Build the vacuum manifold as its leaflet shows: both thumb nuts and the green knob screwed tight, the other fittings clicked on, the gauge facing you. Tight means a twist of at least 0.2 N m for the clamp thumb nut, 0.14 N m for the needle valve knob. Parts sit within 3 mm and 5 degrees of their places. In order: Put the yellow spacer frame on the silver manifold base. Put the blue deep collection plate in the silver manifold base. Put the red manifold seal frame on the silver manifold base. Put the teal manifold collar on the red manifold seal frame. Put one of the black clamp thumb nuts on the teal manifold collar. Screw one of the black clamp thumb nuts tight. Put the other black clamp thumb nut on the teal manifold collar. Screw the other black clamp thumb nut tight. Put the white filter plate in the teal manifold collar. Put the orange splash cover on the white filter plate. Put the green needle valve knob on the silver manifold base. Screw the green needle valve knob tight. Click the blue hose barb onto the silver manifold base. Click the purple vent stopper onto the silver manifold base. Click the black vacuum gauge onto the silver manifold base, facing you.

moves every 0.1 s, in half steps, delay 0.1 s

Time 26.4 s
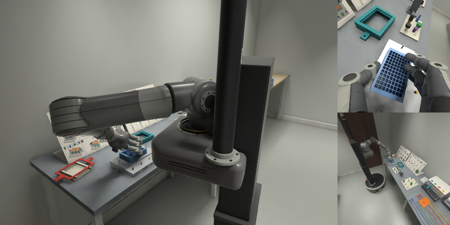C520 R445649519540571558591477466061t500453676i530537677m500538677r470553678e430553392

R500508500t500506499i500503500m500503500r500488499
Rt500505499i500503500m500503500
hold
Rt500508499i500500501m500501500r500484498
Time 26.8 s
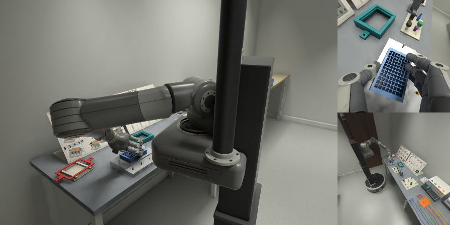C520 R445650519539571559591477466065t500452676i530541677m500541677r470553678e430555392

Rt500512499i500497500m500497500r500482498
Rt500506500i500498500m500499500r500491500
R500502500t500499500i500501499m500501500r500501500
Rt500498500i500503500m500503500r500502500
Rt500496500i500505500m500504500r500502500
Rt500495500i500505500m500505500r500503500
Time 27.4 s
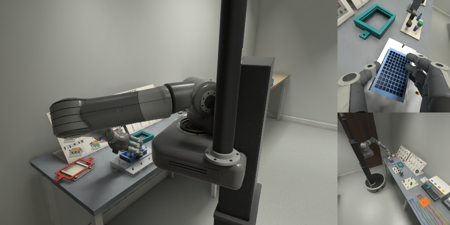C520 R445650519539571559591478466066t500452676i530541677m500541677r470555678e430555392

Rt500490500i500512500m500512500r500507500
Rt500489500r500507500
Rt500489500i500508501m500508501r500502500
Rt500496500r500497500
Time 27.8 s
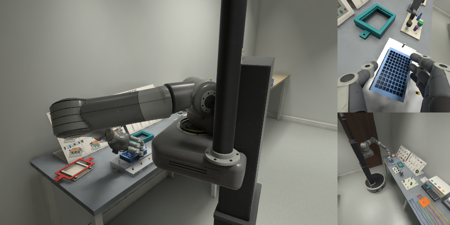C520 R445651519539571559591478466085t500444676i530552678m500552678r470561678e430555392

R500494500t500493500i500509500m500509500r500504500
R500486500t500486500i500516500m500516500r500513500
R494478499500502502500t500484500i500518500m500518500r500515500
R487470495497502504500m500512500r500508500
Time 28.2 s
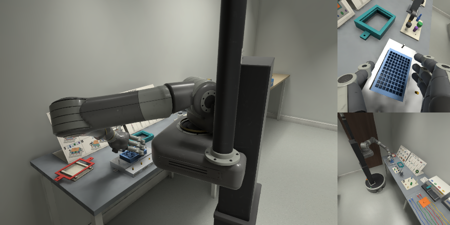C520 R445649519539571558591478466109t500433676i530565678m500565678r470569679e430554392

R470468488493502507500
R447472480488504512500
R426478472481506517500
R409482464476508520500
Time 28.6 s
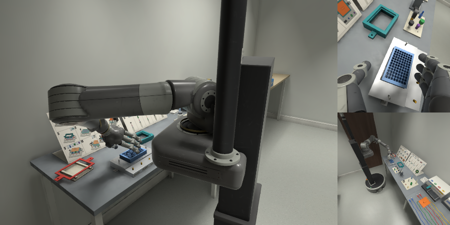C520 R436643515535578552592482465124t500426676i530573678m500573678r470574679e429545393

R396486460473510523500
R390492457473510525500
R388498456471510525500
R388504458469512523500
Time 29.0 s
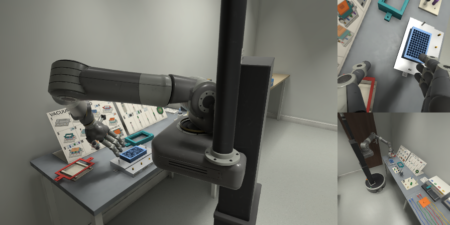C520 R413640506524591534592491461125t500425676i530573678m500573678r470574679e429530401

R392510459469512523500
R398516460471510523500
R409522464474508519500
R422526471479508516500
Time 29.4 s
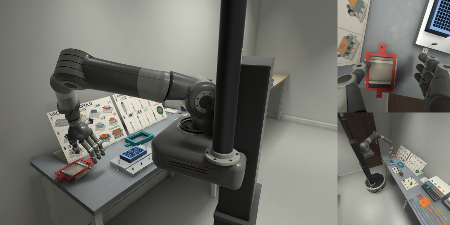C520 R390643497511599512589496455125t500425676i530573678m500573678r470574679e428525415

R439530476481506513500
R457534482486504510500
R476532489491502506500
R489526496
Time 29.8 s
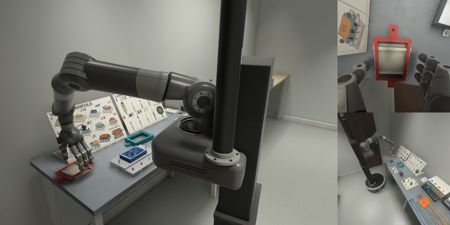C520 R377649492503600500587497451125t500425676i530573678m500573678r470574679e427528424

R496516497
R500506498500502502500
hold
R500500502
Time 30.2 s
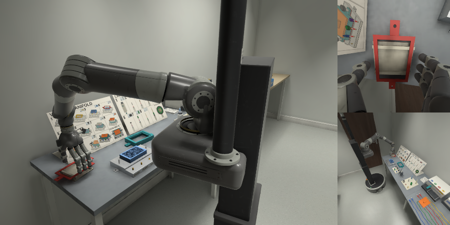C520 R377652491502600499587498450125t500425676i530573678m500573678r470574679e426530426

hold
hold
hold
R500506500500498500500
R500514500
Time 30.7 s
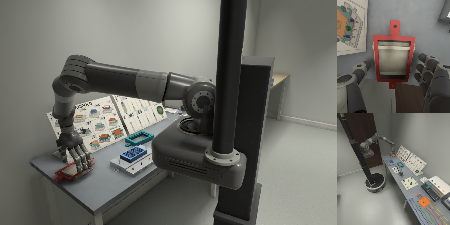C520 R376652492502600499587498450125t500425676i530573678m500573678r470574679e426530426

R500522500500498502500
R500522500
R502516500
R502510500
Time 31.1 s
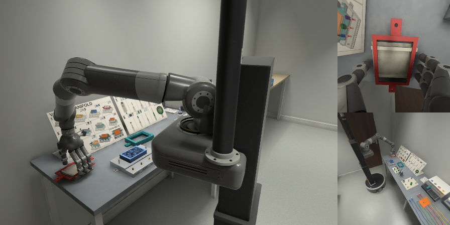C520 R376656492501600499588499452125t500425676i530573678m500573678r470574679e426533427

R500506500
hold
hold
hold
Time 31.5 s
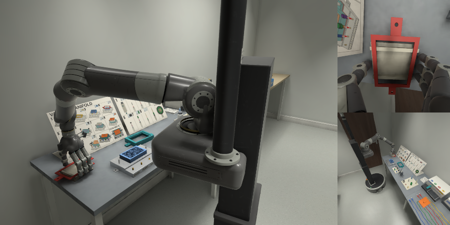C520 R376658492501600499588499452125t500425676i530573678m500573678r470574679e426534427

Rt500509500i500493500m500493500r500493500
Rt500513500i500489500m500489500r500490500
Rt500511500i500489500m500489500r500490500
Rt500498501i500501500m500501500r500502500
Rt500501501i500501500m500501500r500502500
Rt500508501i500498500m500498500r500498500
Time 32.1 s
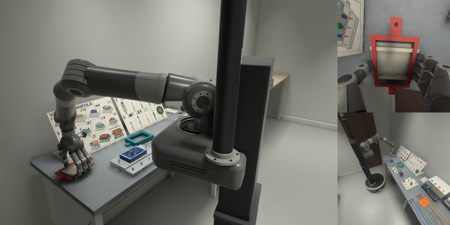C520 R376658492501600499588499452110t500432676i530565678m500565678r470566679e426534427

Rt500512500i500494500m500494500r500494500
Rt500511500i500493500m500493500r500493500
Rt500511500i500492500m500492500r500493500
hold
Rt500512500
hold
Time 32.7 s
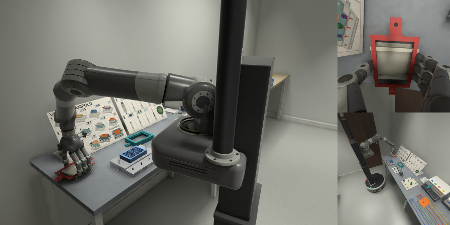C520 R376658492501600499588499452107t500434676i530564678m500564678r470564678e426534427

hold
R502488500
R504476501
R513464505
R528456512500502500500
R557454523500504500500
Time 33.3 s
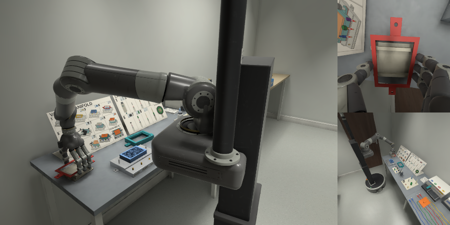C520 R378653492501600499588499452107t500434676i530564678m500564678r470564678e426530426

R583460532500506498500
R607470539500508498500
R620478543500508500500
R625484546500508500500
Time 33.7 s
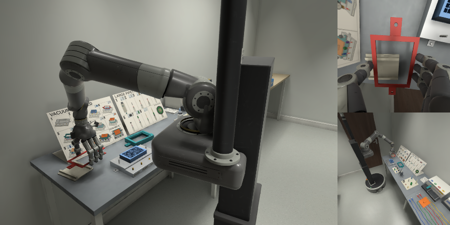C520 R395645498501600499585499448107t500434676i530564678m500564678r470564678e429519426

R625490548500510500500e513472529
R622498546500508498500
R616504545500508498500
R603508538500508500500
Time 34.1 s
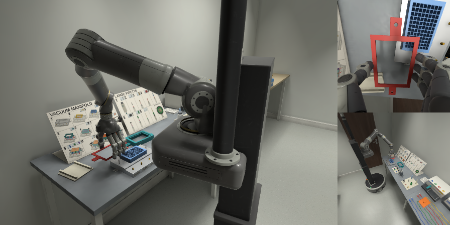C520 R422642508500600500582500443107t500434676i530564678m500564678r470564678e433511433

R589510533500506500500
R570514526500504498500
R553518518500504498500
R532518512
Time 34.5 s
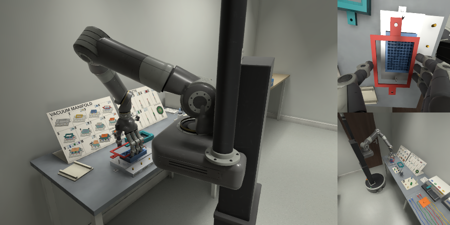C520 R442645516500600499579500439107t500434676i530564678m500564678r470564678e435510443

R517514507
hold
hold
R500500500
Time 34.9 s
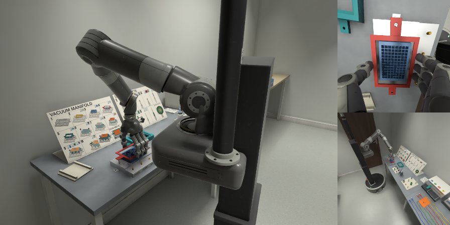C520 R447648517500600499579500438107t500434676i530564678m500564678r470564678e435512446

hold
hold
hold
R500504500498502500500
R500510500
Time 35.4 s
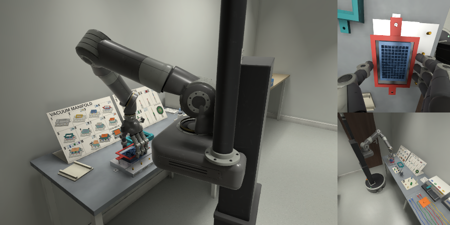C520 R447648517500600499578499438107t500434676i530564678m500564678r470564678e435512446

R500516500
R500518498
R500518498
R500518500
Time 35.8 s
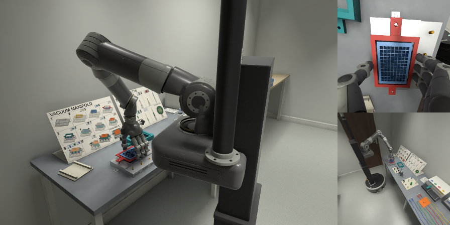C520 R447652517501600499578499437107t500434676i530564678m500564678r470564678e434514448

R500516502
R500512500
hold
hold
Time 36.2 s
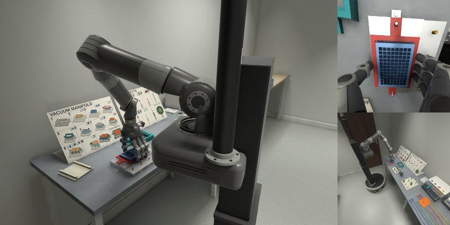C520 R447654517501600499578499437107t500434676i530564678m500564678r470564678e434516449

R500506500t500506500i500497500m500497500r500498500
Rt500501500i500500501m500501500r500501500
Rt500499500i500501500m500501500r500501500
Rt500497500i500503500m500503500r500503500
Rt500496500i500504500m500504500r500504500
Rt500494500i500506500m500506500r500506500
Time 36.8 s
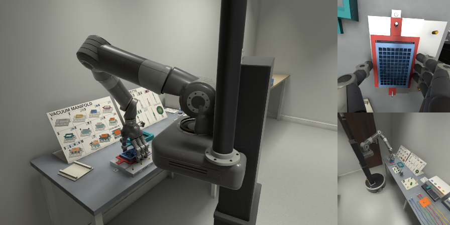C520 R447654517501600499578499437112t500431676i530566678m500566678r470567678e434516449

Rt500495500i500505500r500505500
Rr500502500
Rt500499500
Rt500498500i500503500m500502500r500501500
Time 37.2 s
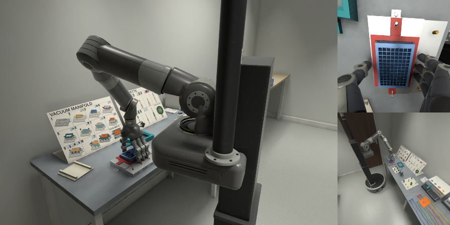C520 R447655517501600499578499437123t500426676i530572678m500572678r470572678e434517449

R500490500i500504500
R500478502
R501466515500502500500i500500501r500501500
R502462531i500498500e505490505
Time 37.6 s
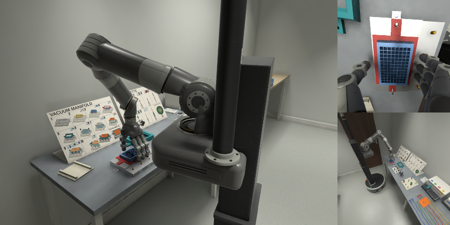C520 R447652518500600499578499437126t500424676i530576678m500573678r470573678e434515448

R500466561500502500500
R501472590500504500500
R503480613500504500500
R504488627500504500500
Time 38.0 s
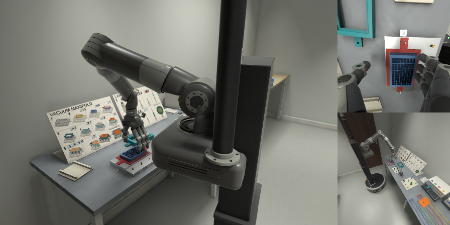C520 R447644533501600499576499435126t500424676i530573678m500573678r470573678e436515454

R504496629502506500500
R503502625502506500500
R501508610502504502500
R502512594502504502500
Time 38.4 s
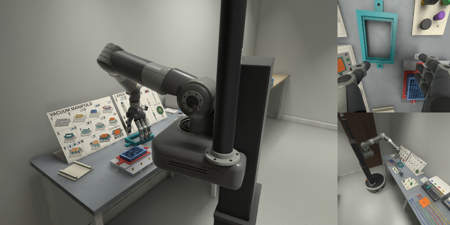C520 R448644561501600499574498433126t500424676i530573678m500573678r470573678e442524474

R500518573
R500522553
R498522532
R499518516
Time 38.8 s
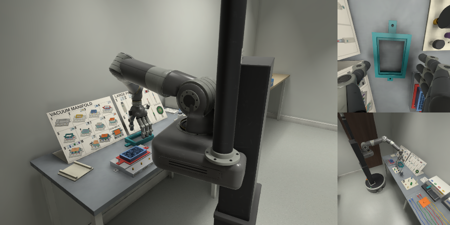C520 R449648576501600498573498432126t500424676i530573678m500573678r470573678e450534487

R499508504502502500500
R498502500
hold
R500500500
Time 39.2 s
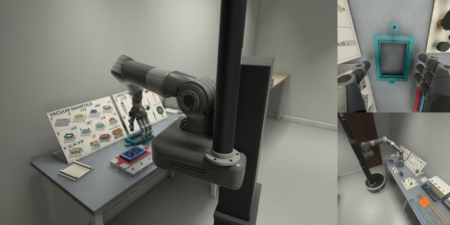C520 R448650577501600499572499431126t500424676i530573678m500573678r470573678e451536489

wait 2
R500510500
R500522500500498500500
R500532500
R500532500
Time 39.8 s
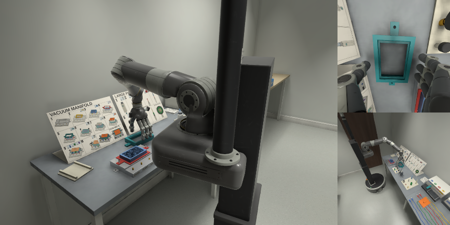C520 R449652577501600499573499431126t500424676i530573678m500573678r470573678e451538489

R500526500
R500516502
hold
hold
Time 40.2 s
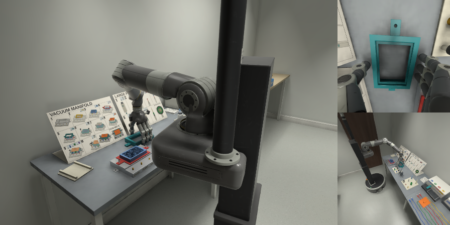C520 R448658577501600499573499432126t500424676i530573678m500573678r470573678e452542490

R500500498
hold
Rt500505500i500496500m500495500r500496500
Rt500512500i500488500m500487500r500488500
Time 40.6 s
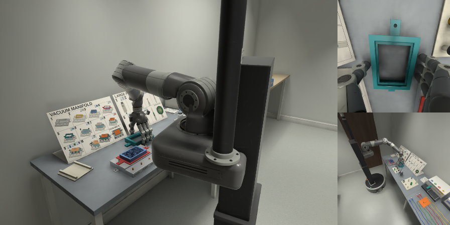C520 R448658577501600499573499432126t500424676i530573678m500573678r470573678e451542490

Ri500488500r500488500
Rt500509500i500495500m500494500r500495500
Rt500499501i500499500m500497501r500499500
Rt500509502i500494501m500492501r500494501
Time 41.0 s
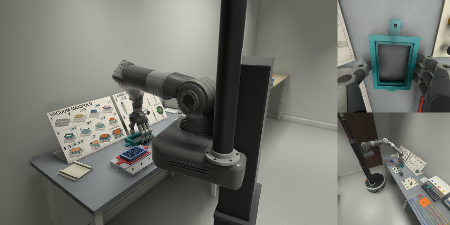C520 R448658577501600499573499432109t500432676i530564678m500564678r470564678e451542490

Rt500520502i500488501m500487501r500488501
Rt500524500i500487500m500486500r500488500
Rt500526500i500485500m500483500r500485500
R500500500500500500500t500527499i500485500
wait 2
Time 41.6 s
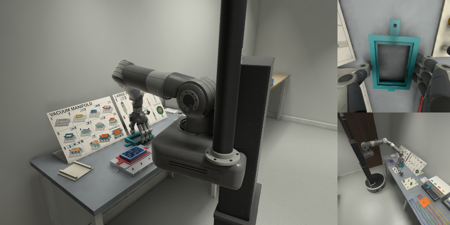C520 R448658577500600500573499431106t500433676i530562678m500562678r470562678e451542490

R500492500t500525500m500484500
R500480498
R499462494t500523500i500487500m500485500r500487500
R499446485t500522500m500486500
R499440463500498500500t500521500i500488500r500488500
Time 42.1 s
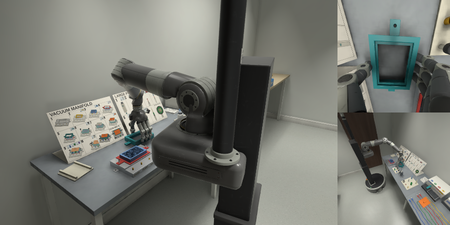C520 R449654576501600499573499431106t500432676i530562678m500562678r470562678e451539489

R500442437t500520500m500487500
R499450410500496500500r500489500
R498460394500494500500t500520500i500489500e460436411
R498472384t500519500m500488500r500490500
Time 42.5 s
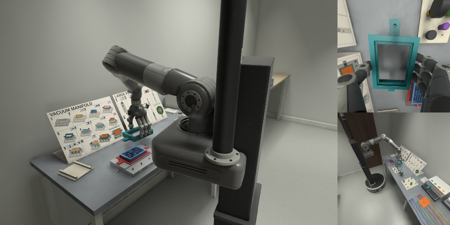C520 R448642564500600500574500433106t500432676i530562678m500561678r470561678e445524477

R498482382498496498500i500490500
R499492386498494498500t500518500m500489500
R500498396t500517501i500491500r500491500
R499504410498496500500m500490500
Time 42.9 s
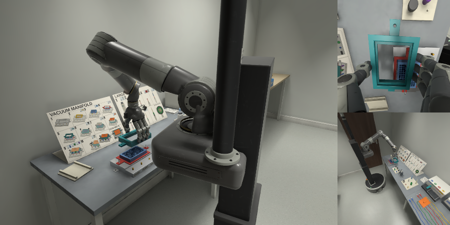C520 R448638538500600501577500436107t500431676i530561678m500561678r470561678e438512457

R498508424498496500500t500516501r500492500
R500514439
R500516455i500492500
R501514474498498500500
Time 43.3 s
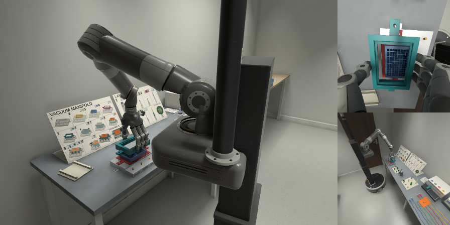C520 R447640521500600500578500437107t500431676i530561678m500561678r470561678e437508446

R500512488m500491500
R501506496t500515501
hold
R500498500
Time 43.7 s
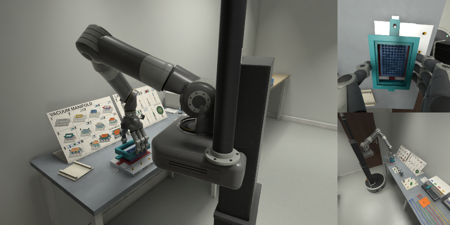C520 R447643517500600500578500438107t500431676i530561678m500561678r470561678e436508444

hold
hold
R500504498
R500508498
R502512498
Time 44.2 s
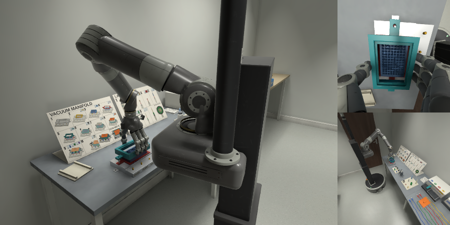C520 R447644517500600499578500438107t500431676i530561678m500561678r470561678e436508445

R502514500
R500518500
R500518500
R500512500
